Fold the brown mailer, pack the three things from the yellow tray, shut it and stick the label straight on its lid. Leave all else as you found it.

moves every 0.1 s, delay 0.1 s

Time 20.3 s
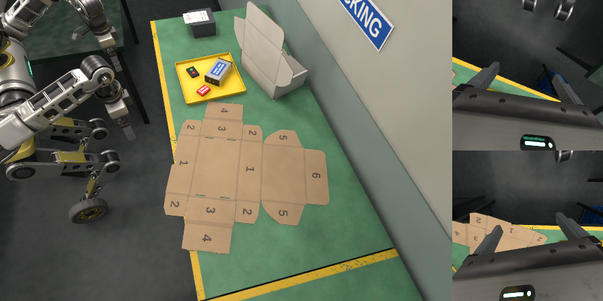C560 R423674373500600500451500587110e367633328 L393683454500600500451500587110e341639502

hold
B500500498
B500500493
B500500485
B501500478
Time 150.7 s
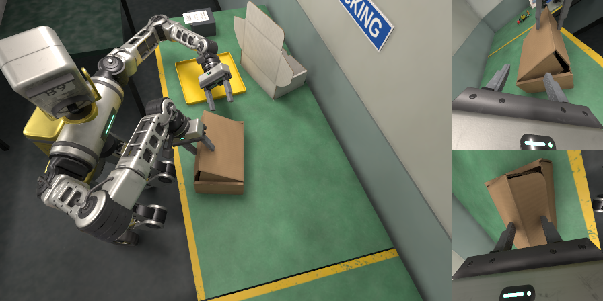C560 R484687357547588499412547505053e440635288 L497683399525536410424565505070e433678497

R494525500499500514500e509510503
R496513501501500524510e512513505
R491507501501500528500e513513506
R489510501501500527512e513514507
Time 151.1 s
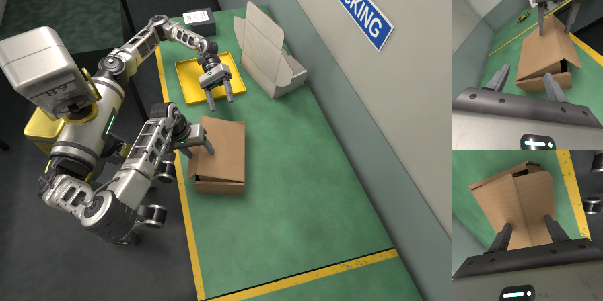C560 R481693357533595499406533504068e442638289 L497683399525536410424565505070e433679497

R489511501501500521500
R491510501501500514500
R494510500500500507500
R497511500
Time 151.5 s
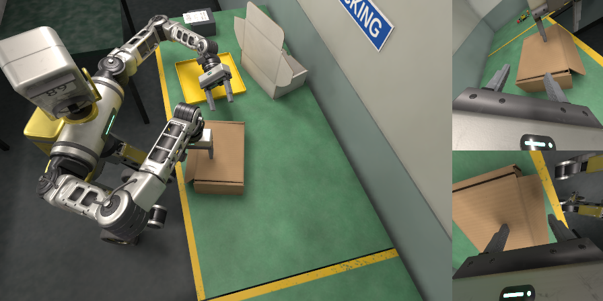C560 R477697358502600500400502505081e447643291 L497683399525536410424565505070e433679497

R498511500
R498506500
R498484500
R498462500e494485505
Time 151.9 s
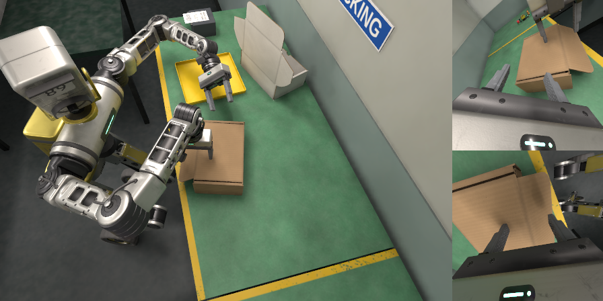C560 R477698358503600500400503505081e447643291 L497683399525536410424565505070e433679497

R499465500
R499487500
hold
hold
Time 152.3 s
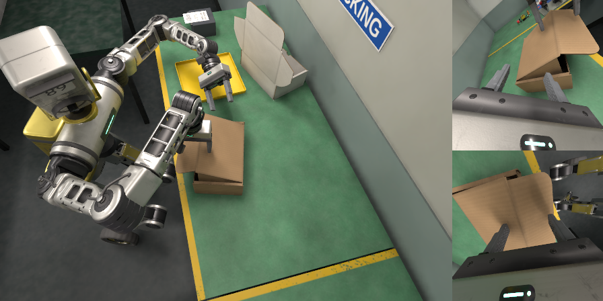C560 R476687358500600500400500505080e445639293 L497683399525536410424565505070e433678497

R500492508500500492530 L515506495507500509460
R499484517500500485500 L530511489515499517460
R497484521499500483500 L535512487518499520460
R496488523499501484500 L535513488518499520487
